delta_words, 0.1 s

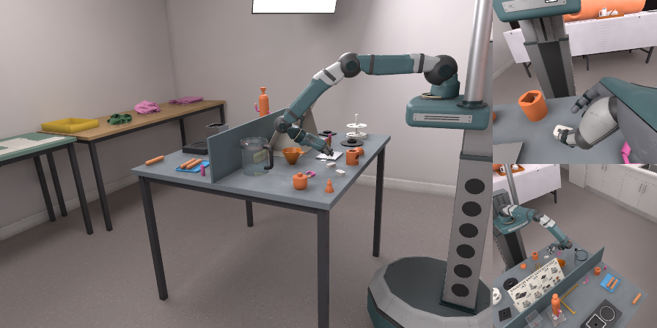R 324 460 1504, 55 70 46, 59 7 -80, 22, tips 15 21 124, 15 72 126, 6 44 74. Base. Camera 536, -2 31 95, 100 7 0

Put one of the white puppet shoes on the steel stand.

R right 1 down 14 near 5 tipnear 3 ccw 3 tipright 2 close 1t500501500i501501500m500500500 B500500500
